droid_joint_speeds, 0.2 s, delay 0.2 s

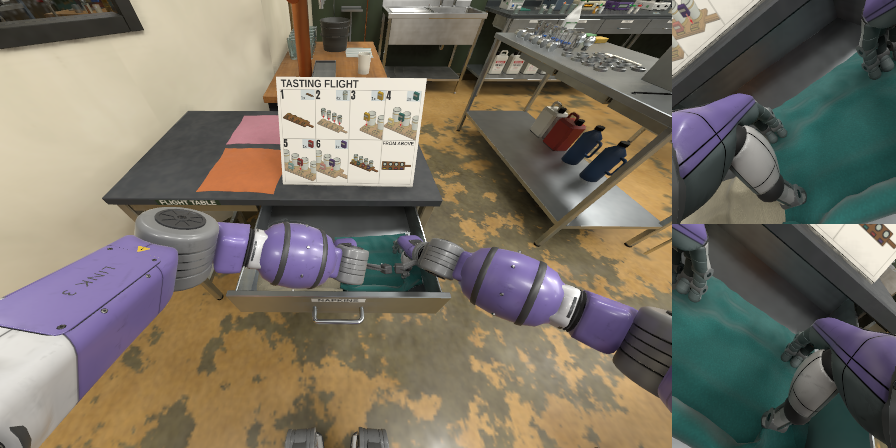R joints 59 48 -69 97 18 -50 62, 503 -194 739, 1 1 -100, 100 6 1, 69, tips 15 5 125, 21 89 125, 4 89 125, -13 89 121. L joints 88 11 -110 84 23 -69 105, 494 -37 739, 2 -1 -100, -100 -7 -2, 69, tips 15 -5 124, 21 -89 125, 4 -89 125, -13 -90 121. Torso joints 449. Base. Head 0 50. Camera 156 0 1330, 64 0 -77, 0 -100 0

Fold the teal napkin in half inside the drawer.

[-0.02, -0.03, 0.00, -0.05, -0.03, 0.03, 0.01, 0.28, 0.000, 0.000, 0.000, 0.000, 0.000, 0.000, 0.000, 0.000, 0.000, 0.000, 0.000, 0.000, -0.03, -0.01, -0.01, -0.05, -0.03, 0.03, 0.00, 0.28, 0.000, 0.000, 0.000, 0.000, 0.000, 0.000, 0.000, 0.000, 0.000, 0.000, 0.000, 0.000, 0.000, 0.000, 0.000, 0.00, 0.00, 0.00]
